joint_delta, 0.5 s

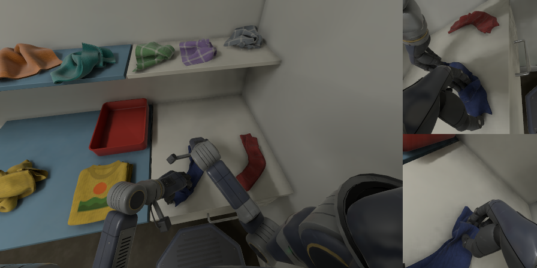R joints -23 8 -9 109 -18 -82 28, 444 -51 778, 3 0 -100, 100 2 3, 15, tips 16 35 121, 20 62 124, 4 69 124, -13 65 121, -28 67 109. L joints -9 -15 -12 128 19 -82 -34, 297 34 778, 1 -2 -100, -56 83 -2, 68, tips 15 -5 124, 21 -88 125, 4 -88 125, -12 -88 122, -28 -90 109. Torso joints 511. Base. Head -10 52. Camera 110 -17 1365, 60 -10 -79, -17 -98 0

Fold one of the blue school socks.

R503510502488504504497507t498492503i501501501m500498501r500497500l500496500 L504489509508507497488499t500500500i501502501m501501500r500500500l500500500
